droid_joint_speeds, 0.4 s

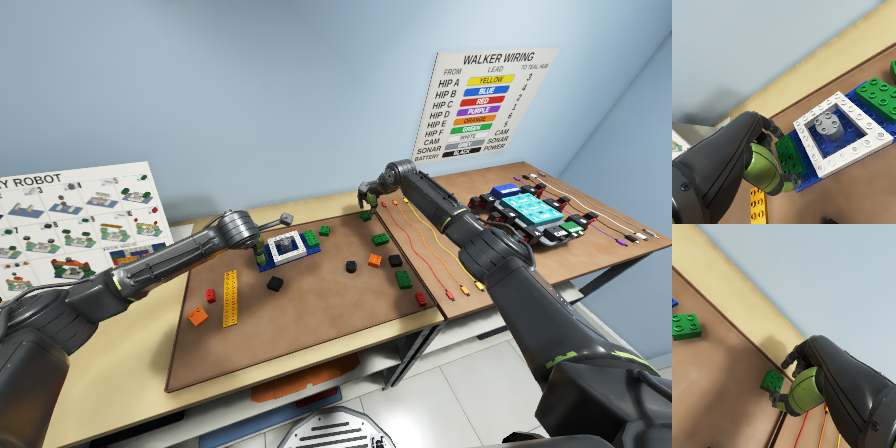R joints 67 22 -55 50 59 -58 -2, 698 -187 45, 0 0 -100, 93 37 0, 24, tips 15 20 124, 15 74 125, 7 44 74, -10 40 66, -22 39 60. L joints 64 36 -74 100 33 -85 79, 553 164 35, 1 -1 -100, -95 -32 0, 38, tips 16 -10 124, 15 -82 125, 6 -45 63, -10 -42 56, -22 -42 51. Torso joints 394. Base. Camera 107 -10 548, 72 -9 -69, -12 -99 0

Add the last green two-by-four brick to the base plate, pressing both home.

[-0.02, -0.03, 0.00, -0.06, 0.00, 0.05, -0.04, 0.75, 0.000, 0.000, 0.000, 0.000, 0.000, 0.000, 0.000, 0.000, 0.000, 0.000, 0.000, 0.000, 0.000, 0.000, 0.000, 0.00, -0.01, 0.00, -0.02, 0.00, 0.01, 0.00, 0.76, 0.000, 0.000, 0.000, 0.000, 0.000, 0.000, 0.000, 0.000, 0.000, 0.000, 0.000, 0.000, 0.000, 0.000, 0.000, 0.000, 0.000, 0.000, 0.000]
